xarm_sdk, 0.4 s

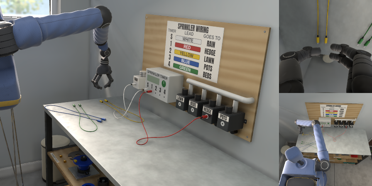R 824 291 990, -1 8 -100, -100 -9 0, 24, tips 0 -24 158, 15 23 160, -15 22 160. Base. Camera -160 -1661 1583, 53 80 -27, 84 -54 6
arm.set_servo_cartesian([824.0, 290.9, 989.5, 179.9, 4.9, -85.0])
arm.set_gripper_position(133)
arm.move_thumb(0.0, -24.0, 158.3)
arm.move_index(15.2, 22.6, 159.9)
arm.move_middle(-15.2, 22.3, 160.2)
base.move(0.0, 0.0, 0.0)

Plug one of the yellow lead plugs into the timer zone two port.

arm.set_servo_cartesian([823.8, 290.6, 983.3, 180.1, 4.9, -85.1])
arm.set_gripper_position(132)
arm.move_index(15.2, 22.7, 159.8)
arm.move_middle(-15.2, 22.4, 160.1)
base.move(0.1, 0.0, 0.0)
